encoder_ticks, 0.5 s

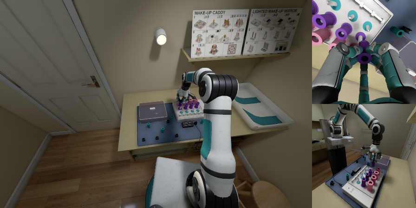R joints -7 43 82 0 56 -79, 680 72 174, -1 0 -100, 8 100 0, 24, tips 0 -18 147, 19 -6 146, 12 17 146, -12 17 147, -19 -6 146. Torso joints 745. Base. Camera 20 199 868, 64 10 -76, 16 -99 0
1974,2536,2978,2051,2682,1148,24,0,-18,147,19,-6,146,12,17,146,-12,17,147,-19,-6,146,745,0,0,2048

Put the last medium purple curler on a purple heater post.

1983,2549,2956,2048,2690,1141,9,0,-4,139,3,-1,136,1,0,135,0,0,136,-1,0,136,745,0,0,2048
